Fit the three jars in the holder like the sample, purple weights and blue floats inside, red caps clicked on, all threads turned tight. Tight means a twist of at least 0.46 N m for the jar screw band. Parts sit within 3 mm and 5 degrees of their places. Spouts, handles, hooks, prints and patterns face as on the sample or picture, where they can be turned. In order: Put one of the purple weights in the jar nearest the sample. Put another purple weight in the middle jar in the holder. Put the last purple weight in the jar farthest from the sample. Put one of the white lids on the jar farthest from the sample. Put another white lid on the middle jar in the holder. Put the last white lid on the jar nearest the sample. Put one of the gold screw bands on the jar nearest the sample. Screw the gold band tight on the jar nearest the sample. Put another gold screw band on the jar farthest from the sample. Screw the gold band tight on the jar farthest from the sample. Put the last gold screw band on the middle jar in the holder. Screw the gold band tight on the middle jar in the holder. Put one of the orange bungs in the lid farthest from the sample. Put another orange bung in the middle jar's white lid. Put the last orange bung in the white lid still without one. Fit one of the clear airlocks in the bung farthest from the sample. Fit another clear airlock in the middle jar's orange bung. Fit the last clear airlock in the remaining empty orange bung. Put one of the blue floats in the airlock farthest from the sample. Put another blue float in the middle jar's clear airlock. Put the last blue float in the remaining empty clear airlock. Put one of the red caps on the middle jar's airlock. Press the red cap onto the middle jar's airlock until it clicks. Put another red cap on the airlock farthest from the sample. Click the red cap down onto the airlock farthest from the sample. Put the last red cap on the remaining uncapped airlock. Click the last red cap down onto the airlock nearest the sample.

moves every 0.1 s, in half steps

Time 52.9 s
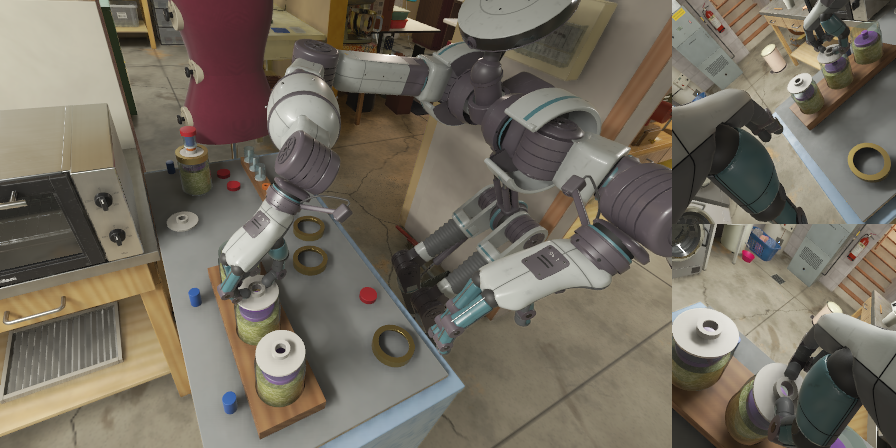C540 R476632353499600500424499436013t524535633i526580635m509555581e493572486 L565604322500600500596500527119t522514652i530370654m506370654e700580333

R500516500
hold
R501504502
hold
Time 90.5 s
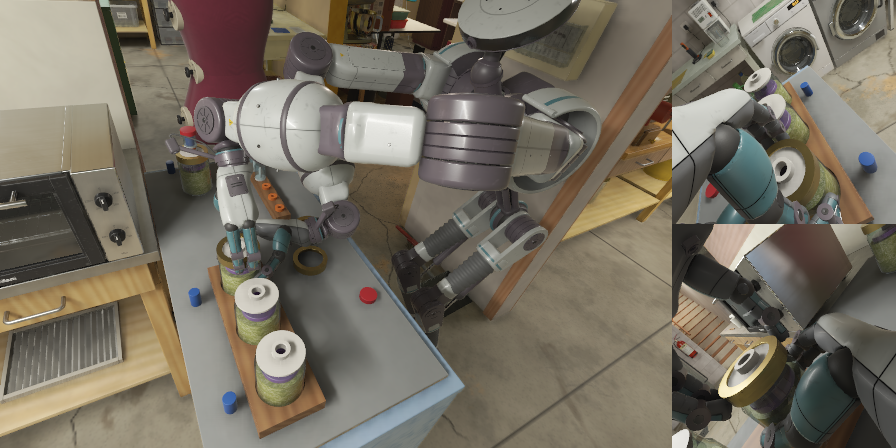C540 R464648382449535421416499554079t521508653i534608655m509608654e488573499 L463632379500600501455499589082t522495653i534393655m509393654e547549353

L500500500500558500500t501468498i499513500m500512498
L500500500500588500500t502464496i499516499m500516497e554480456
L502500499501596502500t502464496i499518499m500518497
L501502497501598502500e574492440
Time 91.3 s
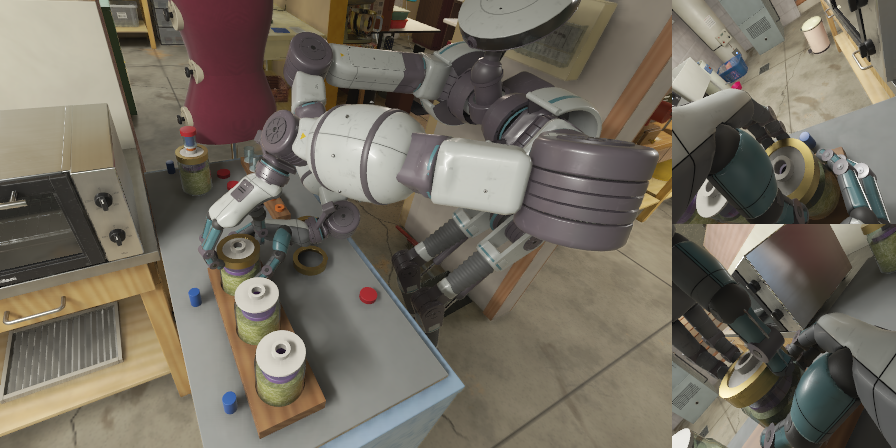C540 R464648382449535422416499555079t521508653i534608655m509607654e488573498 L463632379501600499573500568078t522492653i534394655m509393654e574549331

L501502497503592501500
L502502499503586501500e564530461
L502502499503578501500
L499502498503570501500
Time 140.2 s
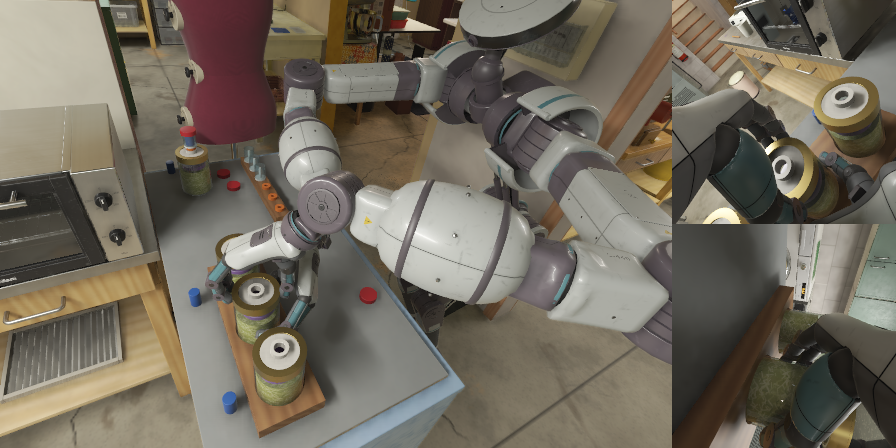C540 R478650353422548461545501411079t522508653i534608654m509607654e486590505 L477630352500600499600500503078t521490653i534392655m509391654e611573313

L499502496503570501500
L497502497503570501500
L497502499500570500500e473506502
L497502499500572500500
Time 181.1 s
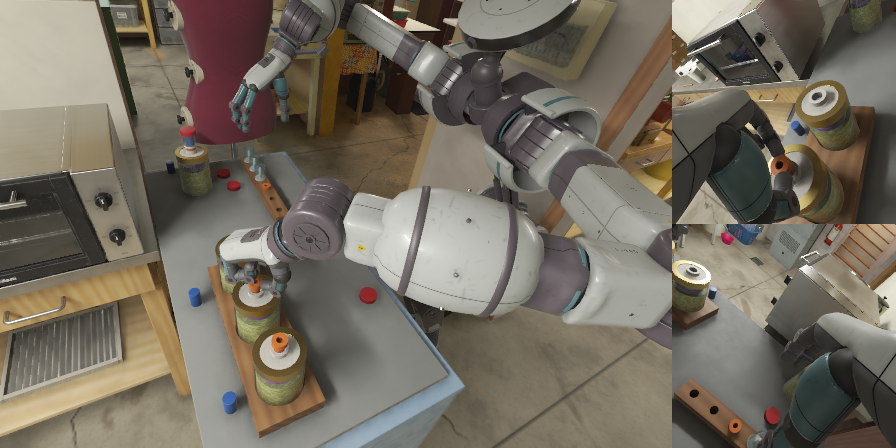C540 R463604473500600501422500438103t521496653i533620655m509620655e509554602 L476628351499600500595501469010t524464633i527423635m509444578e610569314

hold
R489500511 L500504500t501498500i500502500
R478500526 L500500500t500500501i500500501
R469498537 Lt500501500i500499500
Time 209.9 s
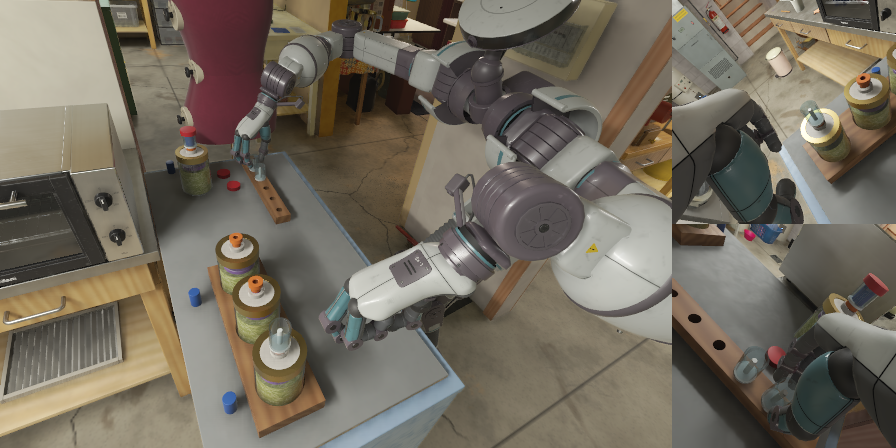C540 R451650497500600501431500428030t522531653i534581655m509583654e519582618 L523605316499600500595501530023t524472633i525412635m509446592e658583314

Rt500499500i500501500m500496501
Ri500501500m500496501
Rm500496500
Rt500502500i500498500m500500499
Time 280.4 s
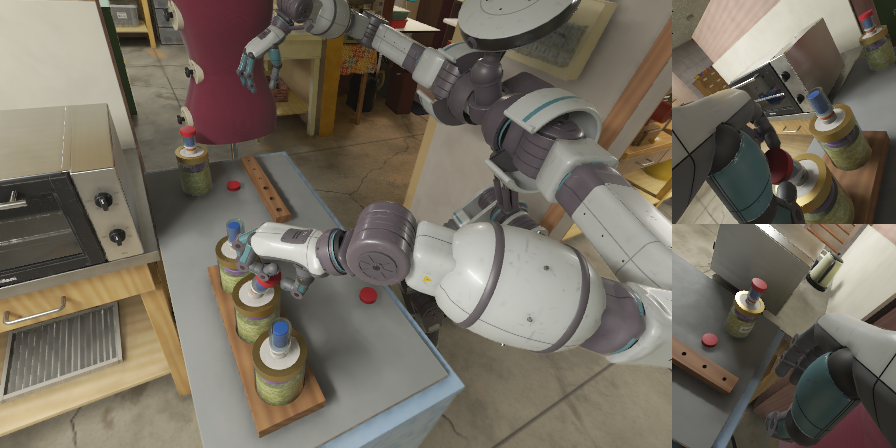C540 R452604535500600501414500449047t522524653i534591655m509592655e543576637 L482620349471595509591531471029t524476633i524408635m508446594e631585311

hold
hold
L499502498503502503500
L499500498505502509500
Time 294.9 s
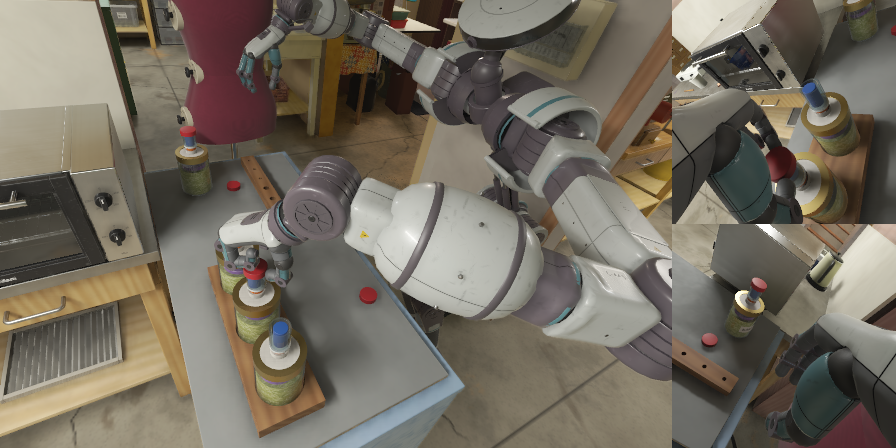C540 R452605535500600501414500449047t522524653i534591655m509592655e543576637 L477619351499600500594501467022t524472634i525413635m509445580e609581313

Lt500506500i499495500m500501504
Lt500503499i499494500m500500507
Li499497500m500500508
L500496500m500500508
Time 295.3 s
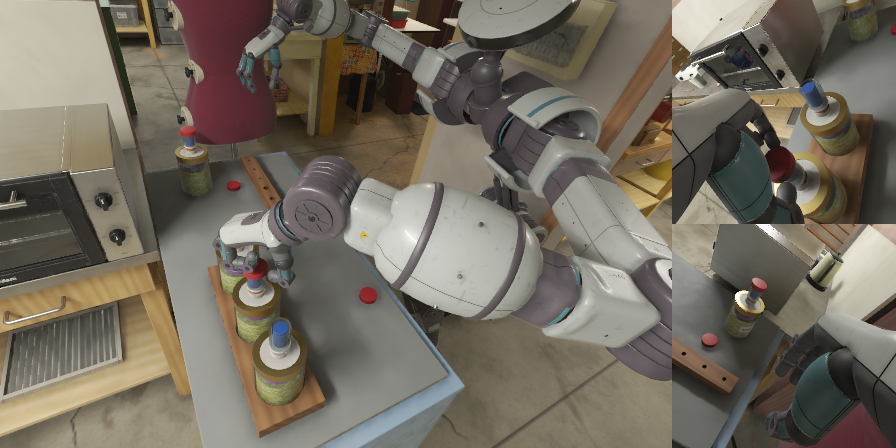C540 R452604535500600501414500449047t522524653i534591655m509592655e543576637 L477620351499600500594501467029t524476633i524407635m509446587e609581313

L499476498t500499500i500501500
L497458499t500499500i500502500m500500504e494482502
Re501504502 L497466499t500495500i500505500m500499502
L499484498t500492500i501508500
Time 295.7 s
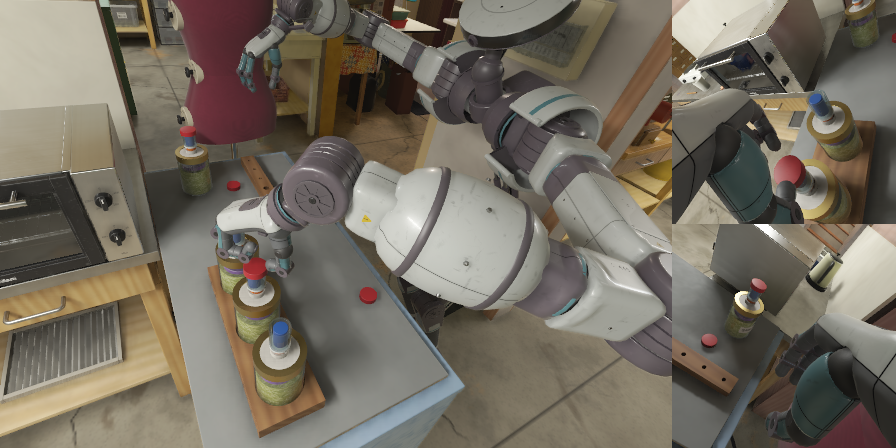C540 R452605536500600501414501449047t522524653i534591655m509592655e543575637 L477613351499600500594501467025t524473633i525411635m509446593e608579313

L499500498t500490500i501510500
L499494498500500500500t500490500i501511500
Li500505500
Lt500495500i500505500
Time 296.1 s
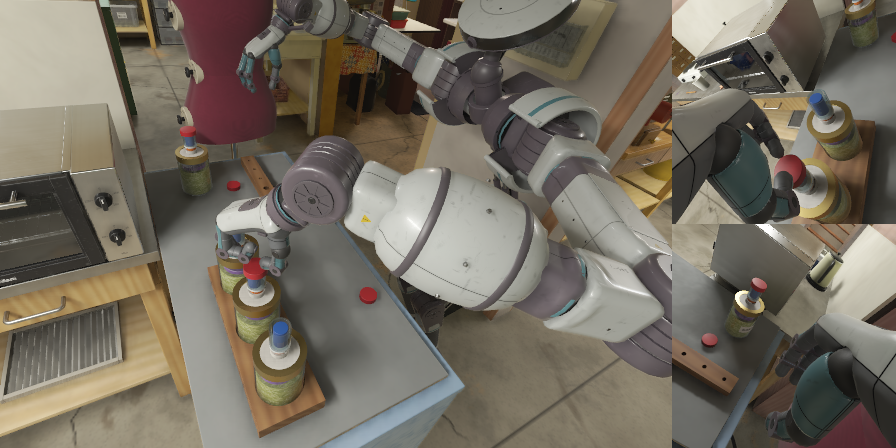C540 R452604535500600501414500449047t522524653i534591655m509592655e543576637 L477613351499600500594501467008t524462633i526421635m509445593e608579313

Lt500502500i500501500
Lt500503499i501506499m500500498
L498502501t500503500i500501500m499500500
L500504500t500498500m500500501e500494500
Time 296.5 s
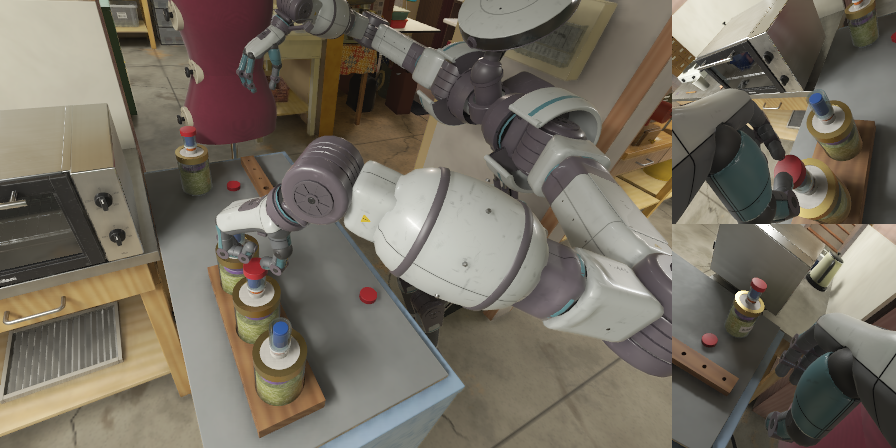C540 R452604535500600501414500449047t522524653i534591655m509592655e543576637 L476613351499600500594500467009t524464633i527425635m508446592e608579313

L500504500t500496501i500499501m500500501
L500506500t500499500i500501500
L500510500t501494497i501507497m500500497
L500516500t500499500i499500500m500500499
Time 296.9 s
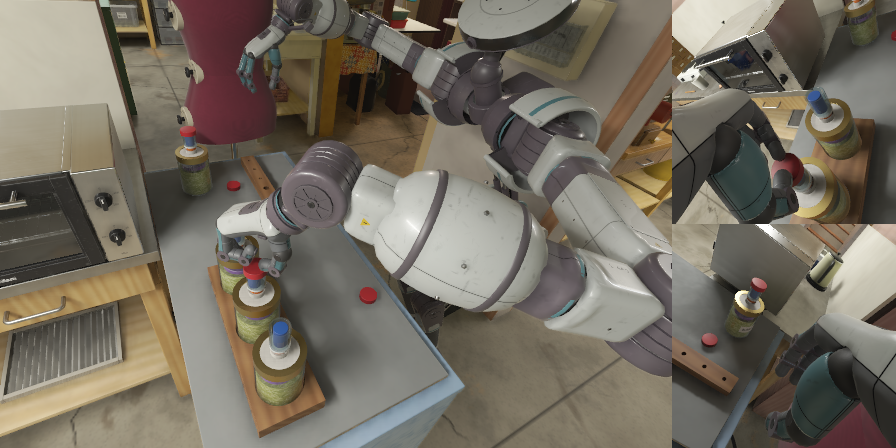C540 R452604535500600501414500449047t522524653i534591655m509592655e543576637 L476615351499600500594500467003t524460632i527428634m509445592e608579313

L500520500t500498500i500501500
L500522500i499496502m500500502
L500530500i499496502m500500501
L499536498t500501502i499495502
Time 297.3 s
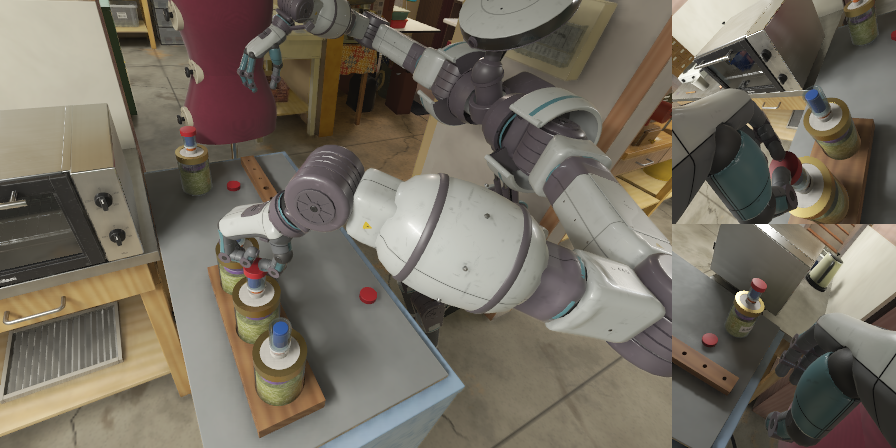C540 R453604536500600501414500449047t522524653i534591655m509592655e543576637 L477616352499600500594501467001t524458631i527427633m509446593e609580313

Lt500502503i499495503
L496534495t500502504i499495504
Li499496503
L497534497t500500502i499499502m500500499
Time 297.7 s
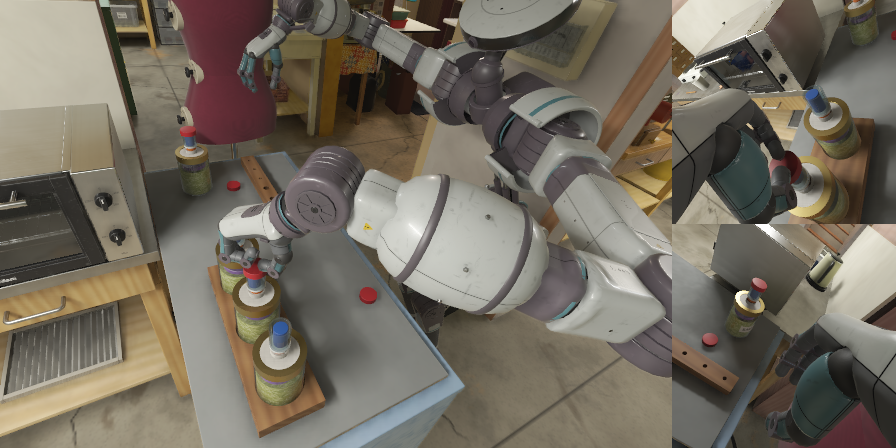C540 R453604536500600501414500449047t522524653i534591655m509592655e543576637 L477616351498600500594502467001t524457631i527426633m509446593e609580313

Lt500498501i500502501m500501496
L497526497i500503500
L497518497m500500496
L499506496t501498501m500500496
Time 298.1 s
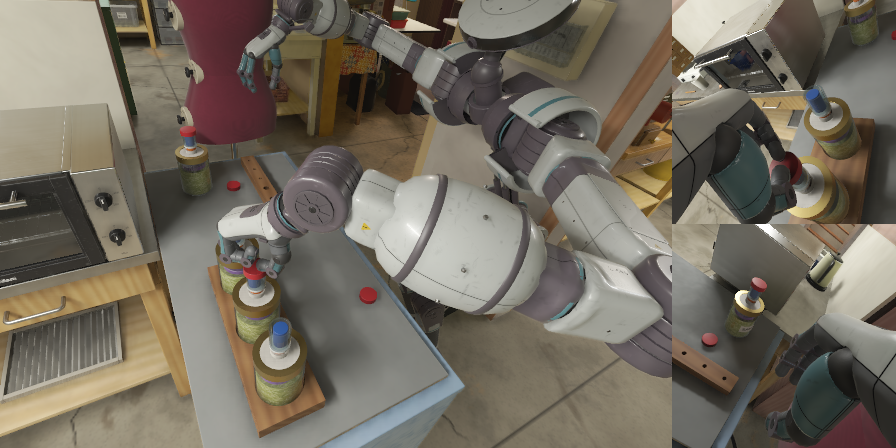C540 R452604536500600501414500449047t522524653i534591655m509592655e543576637 L476616351499600500594501467000t524456631i527427633m509446589e609580313

L499496496i500501501m500500496
L499488498t500500501i500499501m500500496
L501478502t500502501i500498501m500500496
L506468504t499504502i499496502m500499508e500484500
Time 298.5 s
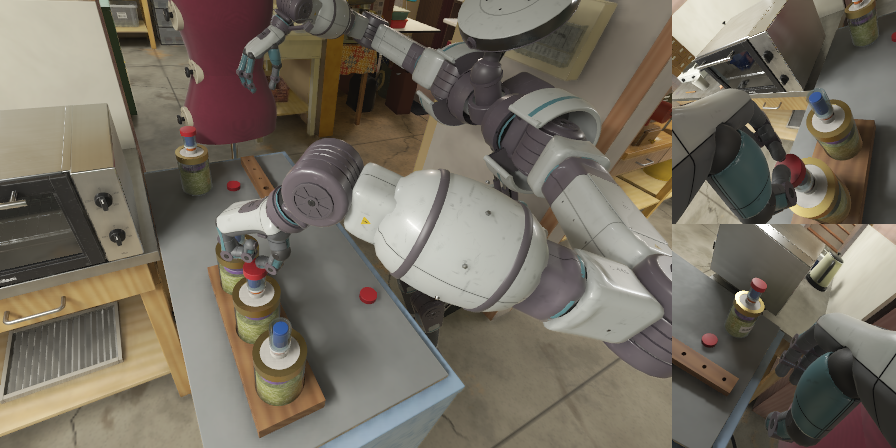C540 R452604535500600501414501449047t522524653i534591655m509592655e543576637 L476614351499600500594501467000t525455632i527427634m509446584e608579313

L515464507500502500500m500500508
L539478517500508500500t500503501m500499508
L563500530500512500500i500499500
L578528537500512500500t500505500i499496500
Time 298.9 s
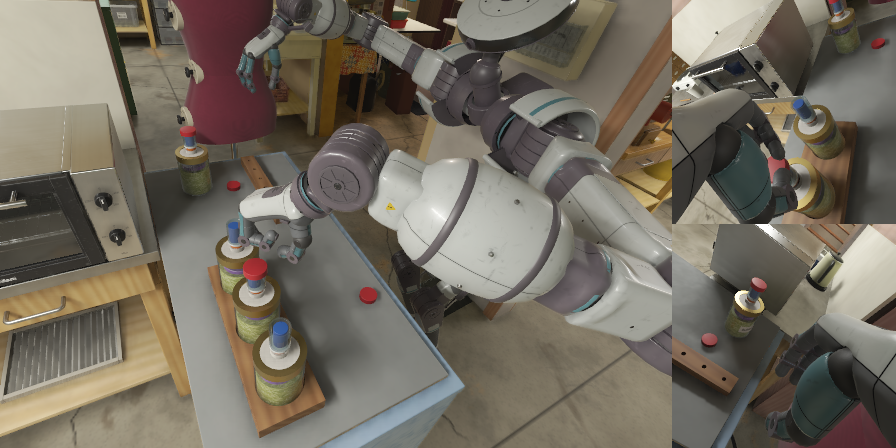C540 R452604535500600501414500449047t522524653i534591655m509592655e543577637 L486610356499600499592501461004t524459633i526424635m509445592e614578312

L582546537502514499500t500508501i499493500m500500501e572512492
L580560536502514499500t500510500i499490500
L575566536501514497500t500511500i499489500
L575574536501514497500t500511501i499489501
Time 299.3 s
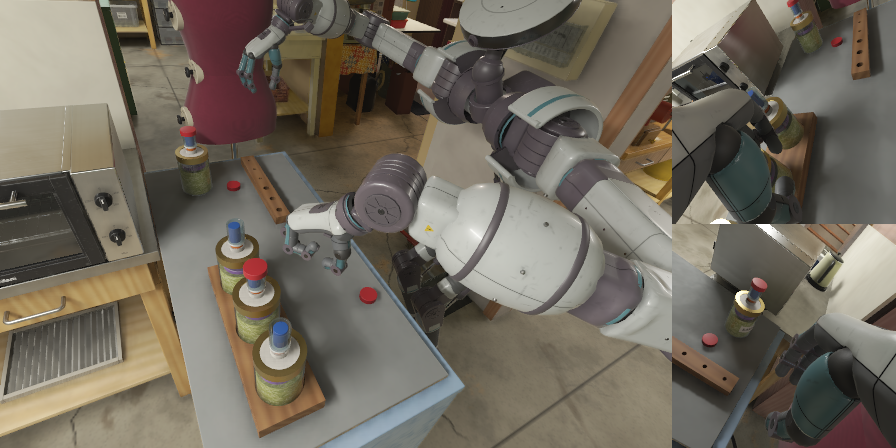C540 R452605535500600501414501449047t522524653i534591655m509592655e543575637 L502621363499600499588501453019t524469634i525414635m509445593e629581311

L574568536502512499500t499509503i498492503
L575570536502512499500
L575570536502512499500
L575568536501514497500t500501501
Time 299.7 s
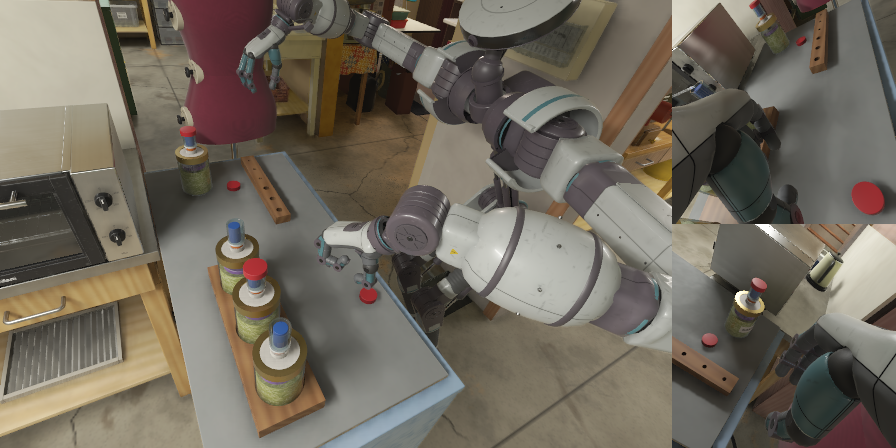C540 R452604535500600501414500449047t522524653i534591655m509592655e543576637 L518636371499600500584501445032t523478636i524406638m509445593e643584312

L573566535501514497500
L565564531502512499500
L557558528500510500500
L541550519500506500500
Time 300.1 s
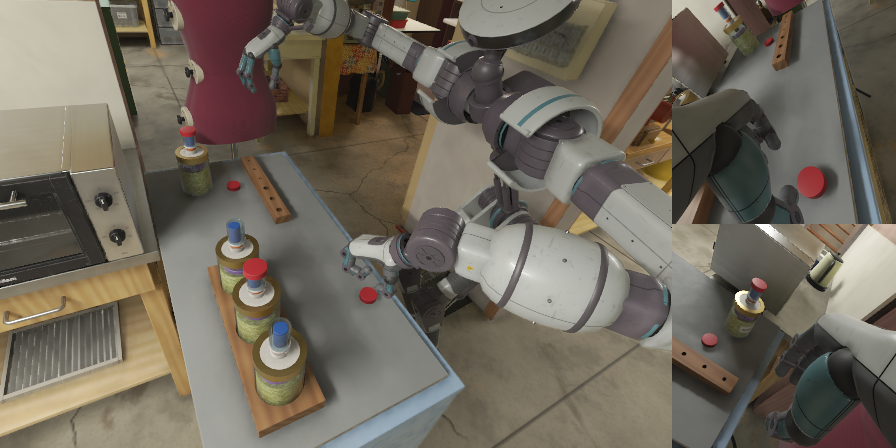C540 R452604535500600501414500449047t522524653i534591655m509592655e543576637 L533651378499600499578500437032t523478637i524406638m509445593e653585313

L524542512502504499500
L510526505
L503510501
hold
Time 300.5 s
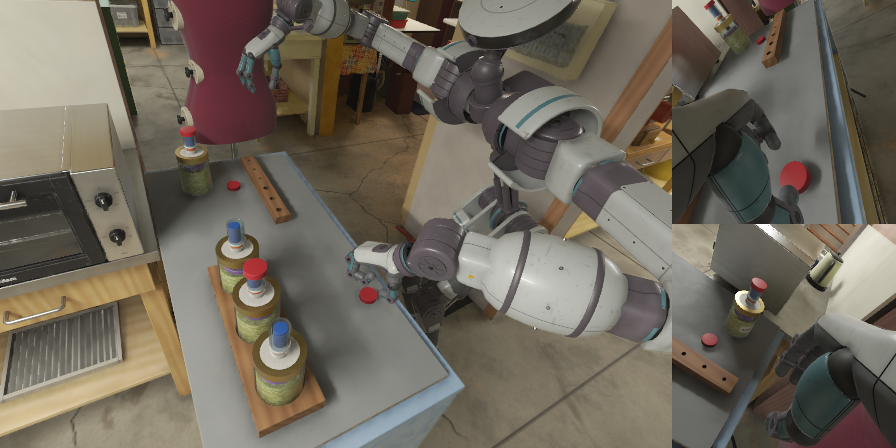C540 R452605535500600501414500449047t522524653i534591655m509592655e543576637 L535656379499600500577501437032t523478637i524406638m509445593e655585313

hold
L501512497
L500526496
L501534497
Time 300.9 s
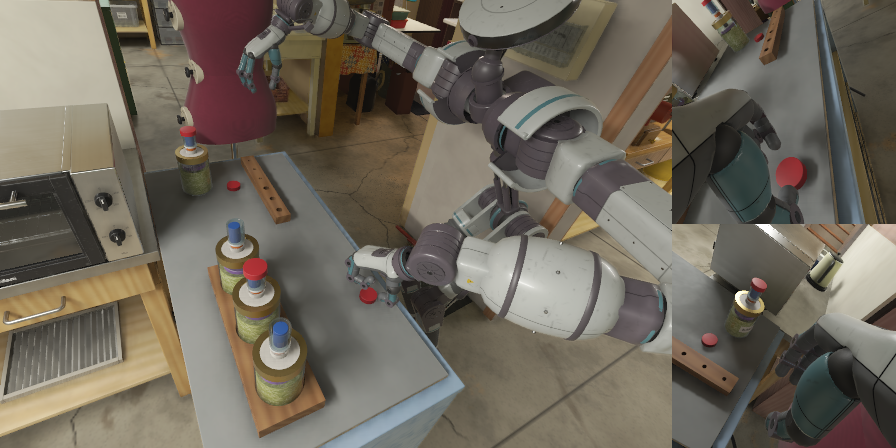C540 R452604535500600501414500449047t522524653i534591655m509592655e543576637 L536659379499600500577501436032t523478637i524406638m509445593e655585313

L500534500t501498496i501501497
L500528500t501495497i501505497
L500520500t500495497
L500510500t500496499i501504499
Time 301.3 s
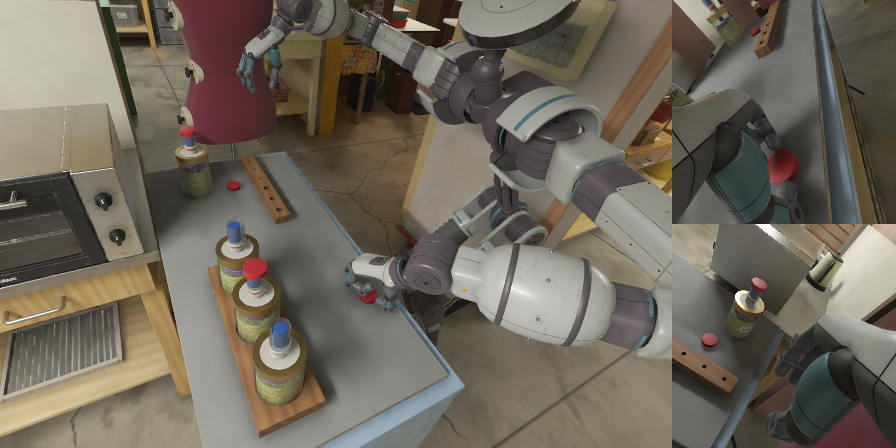C540 R452604535500600501414500449047t522524653i534591655m509592655e543576637 L536665379499600500577501436026t524474634i525410635m509445593e654586313

Li501504500
Li500505500
Lt500497500i500505500
Lt500501500i500501500
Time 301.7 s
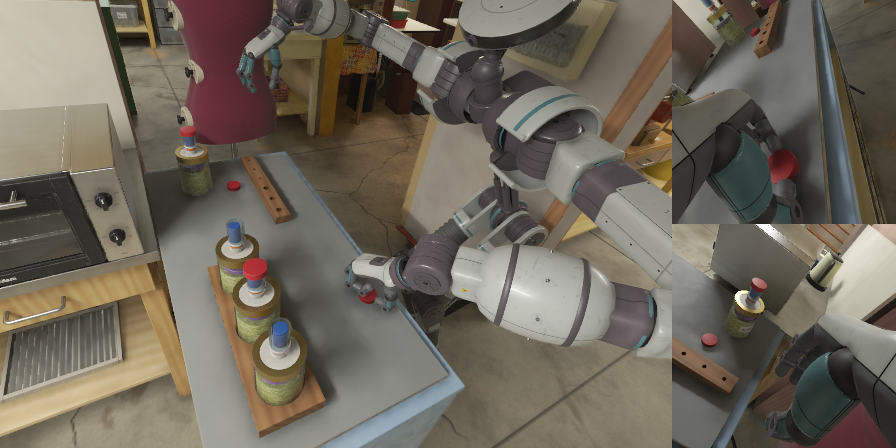C540 R452604535500600501414500449047t522524653i534591655m509592655e543576637 L536665379499600500577501437023t524473633i525414635m509445593e654586313

Lt500498499i500501499m500500498
Lt500497499i500502499m500501496
hold
Lt500497499i500504499m500500496
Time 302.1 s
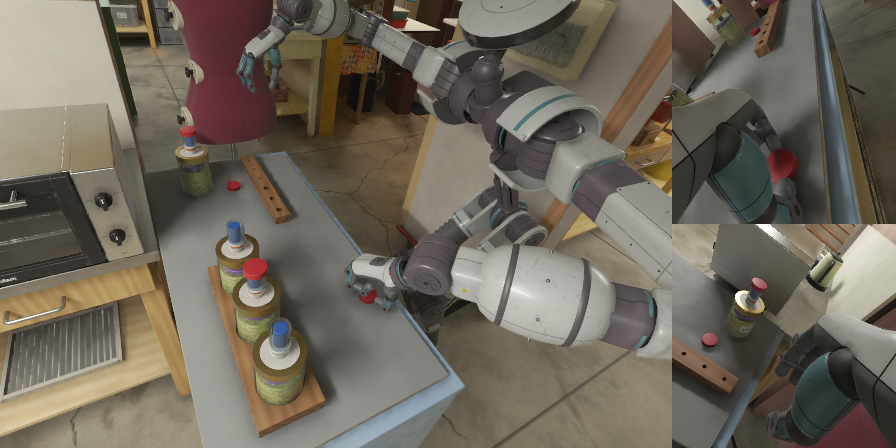C540 R452604535500600501414500449047t522524653i534591655m509592655e543576637 L536665379499600500577501437021t524471633i525413635m509446589e654586313

Lm500500496
Lm500500496
Lm500500496
L500498500
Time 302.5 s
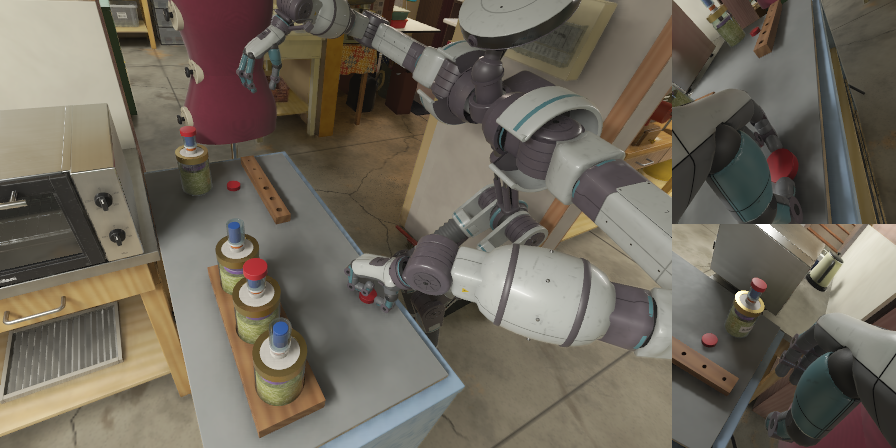C540 R452604535500600501414500449047t522524653i534591655m509592655e543576637 L536665379499600500577501437020t524471633i525414635m509446584e654586313

L500488500i501504499m500500497
L500472500
L499454498m500499498
L495440493
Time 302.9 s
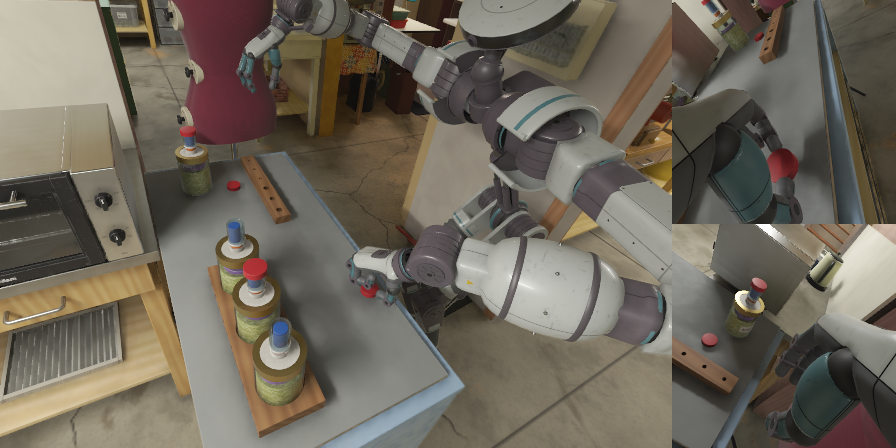C540 R452604535500600501414500449047t522524653i534591655m509592655e543576637 L535657378499600500577501437021t524471633i526413635m509445582e655585313

L481434477
L466432460
L454434445
L448438436499498498500
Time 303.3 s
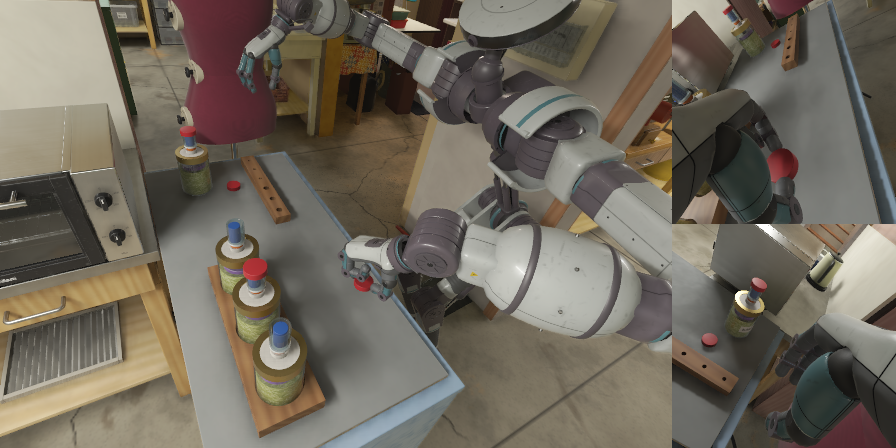C540 R452604536500600501414500449047t522524653i534591655m509592655e543576637 L529645371499600500577501437021t524470633i526413635m509445581e653584313

L446438435
L446438435
L447438434
L447438434
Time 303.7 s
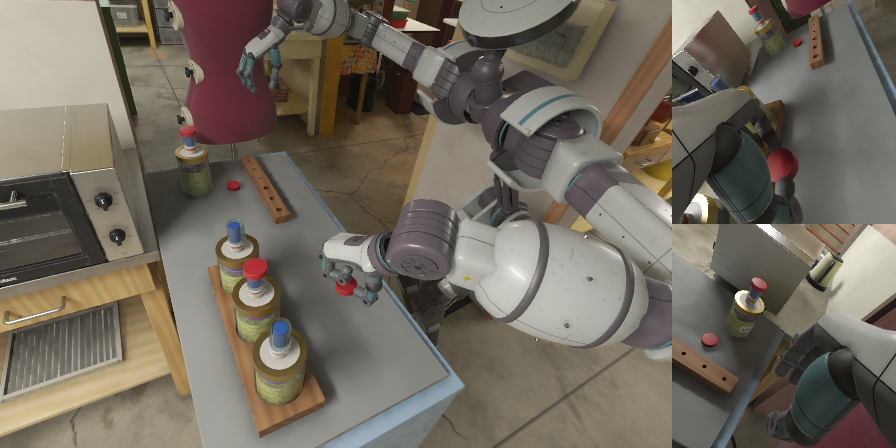C540 R452604535500600501414500449047t522524653i534591655m509592655e543576637 L516629355500600500578500437021t524470633i526413635m509445581e645584312

L446438435498498501500
L446438435e449490496
L447438434e450486498
L447440434
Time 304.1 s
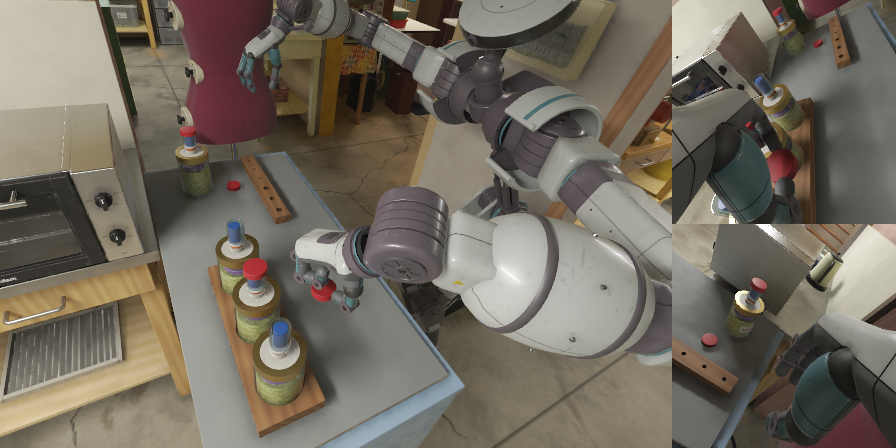C540 R452604535500600501414500449047t522524653i534591655m509592655e543575637 L506617342499600500578501438021t524470633i526413635m509445581e634583311

L446452435
L446462435498498501500
L452476441
L461490453
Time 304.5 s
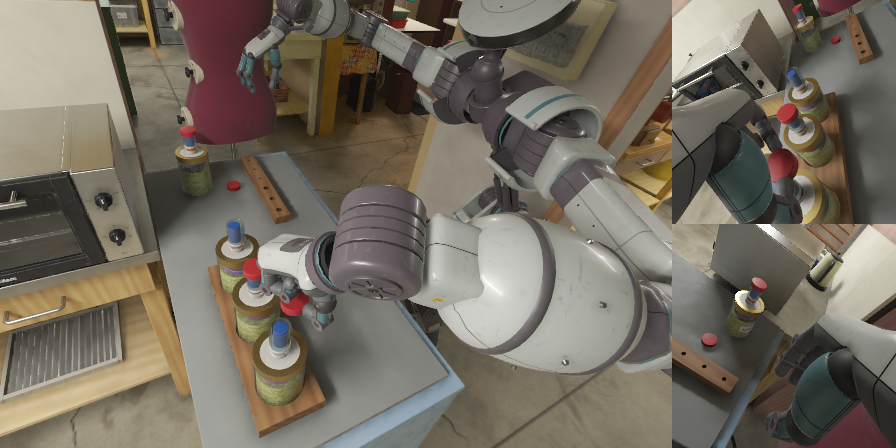C540 R452605535500600501414501449047t522524653i534591655m509592655e543575637 L494608327499600500579501438021t524470633i526413635m509445581e622582311

L472500466
L481504477
L491504488500498500500
hold
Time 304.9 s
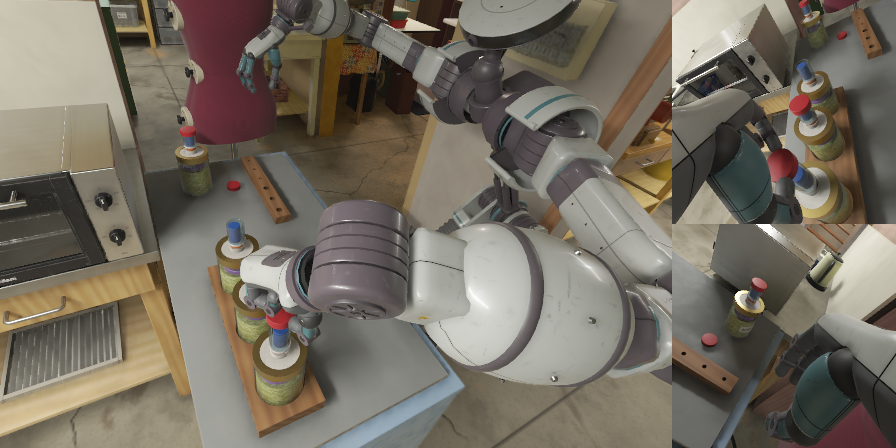C540 R452605535500600501414500449047t522524653i534591655m509592655e543575637 L491609323500600501579501439021t524470633i526413635m509445581e617582312

L500500500498500501500
hold
hold
L499510503501500502500
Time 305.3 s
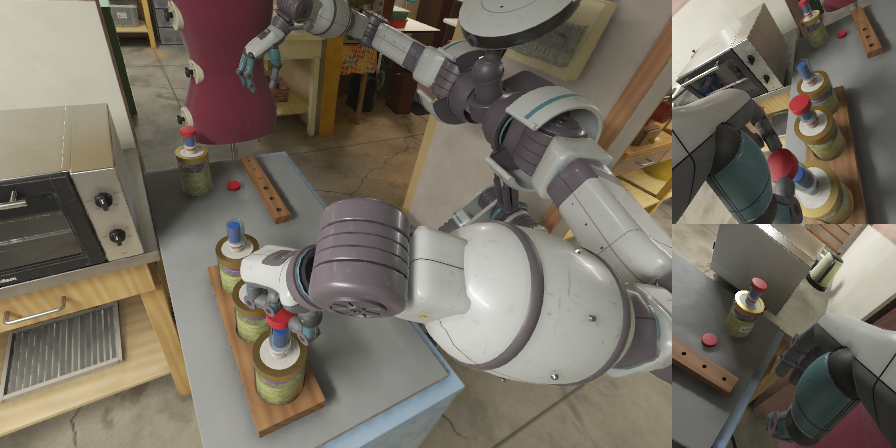C540 R452604535500600501414500449047t522524653i534591655m509592655e543575637 L491609323499600500579500439021t524470633i526413635m509445581e617582312

L499520503501500504500
L499530503501500504500
L500532500501500504500e510502498
L500528500
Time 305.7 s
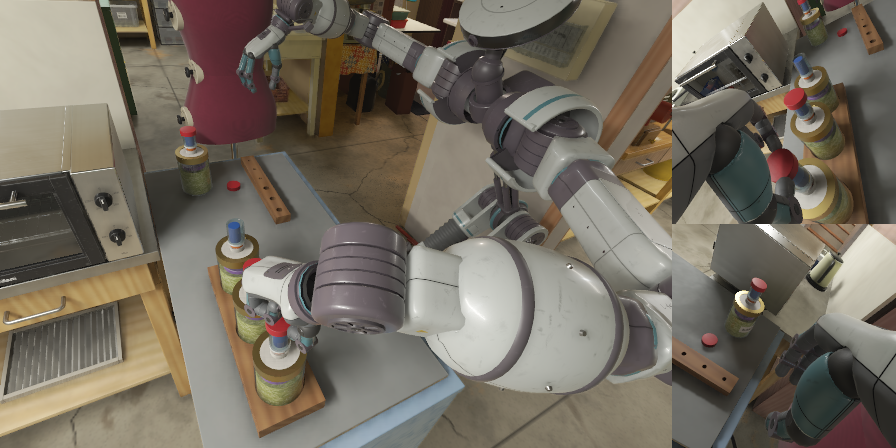C540 R452604535500600501414500449047t522524653i534591655m509592655e543575637 L490615323497600501579503439021t524470633i526413635m509445581e619583312

L500518500
L500510500
L500504500
hold
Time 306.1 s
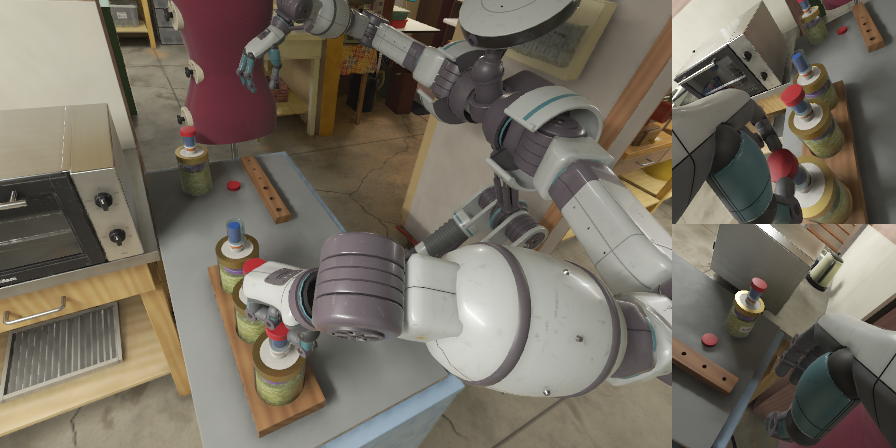C540 R452605535500600501414500449047t522524653i534591655m509592655e543575637 L490617323497600501579503439021t524470633i526413635m509445581e620584311

hold
Lt500499500i500503499
Li500501500
Lt500501500i500499500
hold
